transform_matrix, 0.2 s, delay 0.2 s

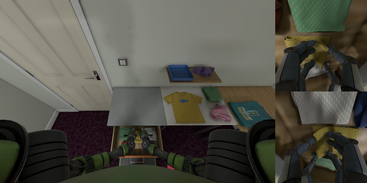R 294 -44 714, 28 14 -95, -96 -1 -28, 30, tips 0 -24 145, 12 23 146, -12 23 146. L 295 34 714, 29 -13 -95, 96 2 29, 30, tips 0 24 145, 12 -23 146, -12 -23 146. Base. Head 0 55. Camera 103 0 1760, 57 0 -82, 0 -100 0
right matrix: 0.047 -0.959 0.278 0.294 -0.990 -0.008 0.140 -0.044 -0.132 -0.282 -0.950 0.714; gripper: 0.030; thumb: 0.000 -0.024 0.145; index: 0.012 0.023 0.146; middle: -0.012 0.023 0.146
left matrix: 0.023 0.958 0.285 0.295 0.991 0.015 -0.132 0.034 -0.131 0.286 -0.949 0.714; gripper: 0.030; thumb: 0.000 0.024 0.145; index: 0.012 -0.023 0.146; middle: -0.012 -0.023 0.146
base: 0.000 0.000 0.000
head: -0.001 0.959

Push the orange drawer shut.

right matrix: 0.057 -0.940 0.337 0.300 -0.990 -0.009 0.142 -0.044 -0.130 -0.341 -0.931 0.717; gripper: 0.031
left matrix: 0.030 0.940 0.339 0.300 0.991 0.015 -0.132 0.035 -0.129 0.340 -0.932 0.718
